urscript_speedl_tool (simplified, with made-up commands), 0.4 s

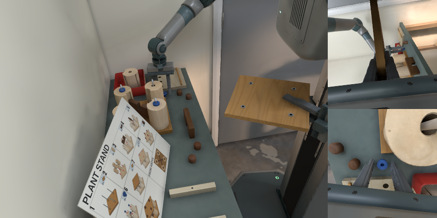R -85 738 1051, 0 100 0, -100 0 8, 46. L 364 555 670, -53 0 84, 0 100 0, 15. Base. Camera 768, -7 63 77, 99 12 0

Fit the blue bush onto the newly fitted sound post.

right: speedl(in_tool([-0.001, 0.000, 0.001, 0.00, 0.00, 0.00]), a=5)
right: rq_move(255)
left: speedl(in_tool([0.000, 0.000, 0.000, 0.00, 0.00, 0.00]), a=5)
left: rq_move(255)
set_base([0.000, 0.000, 0.000])
